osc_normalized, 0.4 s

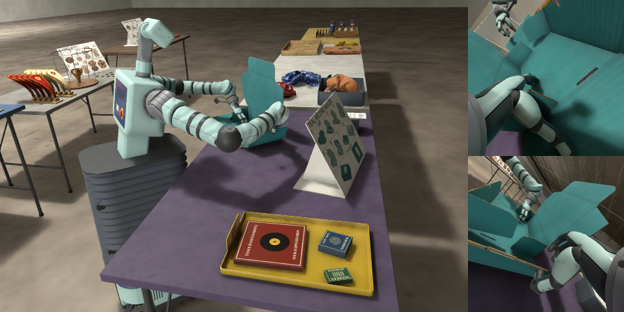R 558 -255 91, 19 35 -92, 43 81 40, 27, tips 14 13 90, 13 67 91, 5 37 62. L 563 101 -2, 2 -2 -100, -8 100 -2, 81, tips 15 31 88, 17 -111 90, 4 -110 91. Base. Camera -258 -1576 698, 38 82 -43, 89 -45 -6

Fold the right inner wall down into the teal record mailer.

[0.000, 0.380, 0.253, 0.000, 0.000, 0.000, 0.31, 0.004, -0.008, 0.002, 0.000, 0.000, 0.000, 0.000, 0.000, 0.000, 0.000, 0.000, 0.000, 0.000, 0.000, 0.000, -1.00, 0.002, 0.006, 0.000, 0.000, 0.000, 0.000, -0.005, -0.009, -0.002, 0.000, 0.000, 0.000]
